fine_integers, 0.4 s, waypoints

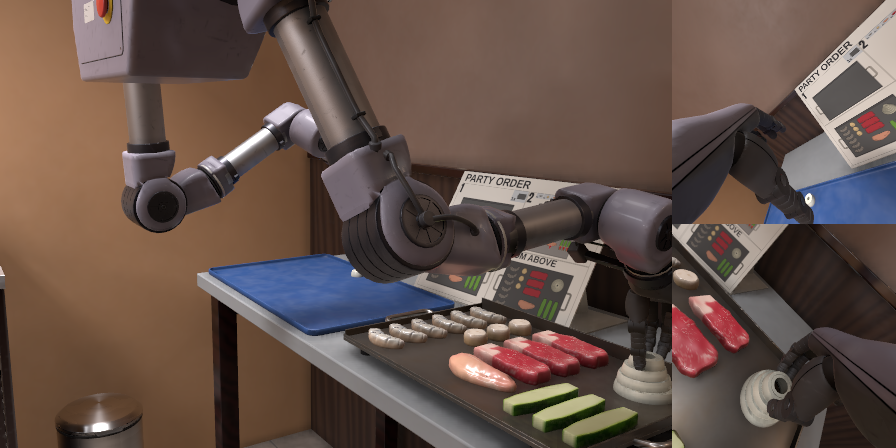R 519 -404 931, 0 0 -100, 98 21 0, 37, tips 15 20 124, 23 72 125, 5 71 126, -12 42 58, -28 40 53. L 514 236 1088, 39 28 -88, -86 -23 -45, 96, tips 15 12 123, 26 -105 124, 5 -106 125, -16 -106 122, -40 -102 103. Base. Camera -313 -880 1261, 55 82 -17, 83 -55 0
51870,-40367,93088,19725,24426,-12,3674,1477,1999,12444,2274,7214,12530,500,7133,12564,-1169,4235,5771,-2760,3965,5260,51354,23630,108792,-21404,15784,-2094,9600,1505,1198,12309,2592,-10543,12444,500,-10619,12530,-1612,-10633,12168,-3972,-10203,10318,0,0,0

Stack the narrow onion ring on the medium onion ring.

51872,-40346,94777,19763,24389,-26,4109,1475,1707,12444,2282,7491,12530,500,7416,12556,-1158,4239,5763,-2727,3925,5299,51345,23660,108844,-21417,15855,-2081,9600,1500,1194,12310,2592,-10540,12445,500,-10616,12531,-1612,-10633,12168,-3972,-10201,10319,-13,44,5
